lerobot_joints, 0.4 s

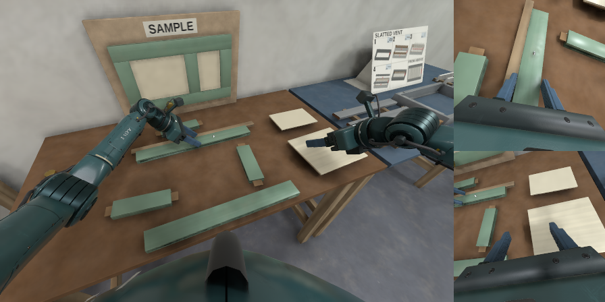R joints 49 72 -54 115 -115 48 19, 521 -283 131, 65 30 -70, 42 -91 -1, 80. L joints 54 18 -34 52 -106 72 -59, 641 118 30, 23 -64 -73, -93 -35 2, 50. Torso joints 359. Base. Head 0 45. Camera 109 -1 490, 71 0 -70, 0 -100 0
{"right_j1.pos": 48.8, "right_j2.pos": 71.9, "right_j3.pos": -53.7, "right_j4.pos": 114.9, "right_j5.pos": -115.4, "right_j6.pos": 47.7, "right_j7.pos": 19.4, "right_grip.pos": 72, "left_j1.pos": 53.6, "left_j2.pos": 17.5, "left_j3.pos": -34.3, "left_j4.pos": 51.6, "left_j5.pos": -105.9, "left_j6.pos": 72.2, "left_j7.pos": -59.5, "left_grip.pos": 45, "t1.pos": 359.0, "forward.pos": 0.0, "left.pos": 0.0, "turn_left.pos": 0.0, "pan.pos": -0.1, "tilt.pos": 44.7}

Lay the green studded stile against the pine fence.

{"right_j1.pos": 48.8, "right_j2.pos": 72.0, "right_j3.pos": -53.6, "right_j4.pos": 115.0, "right_j5.pos": -115.4, "right_j6.pos": 47.7, "right_j7.pos": 19.5, "right_grip.pos": 72, "left_j1.pos": 53.9, "left_j2.pos": 17.4, "left_j3.pos": -34.4, "left_j4.pos": 51.0, "left_j5.pos": -106.5, "left_j6.pos": 71.1, "left_j7.pos": -60.1, "left_grip.pos": 62, "t1.pos": 358.9, "forward.pos": 0.4, "left.pos": 0.1, "turn_left.pos": 0.0, "pan.pos": -0.1, "tilt.pos": 44.7}
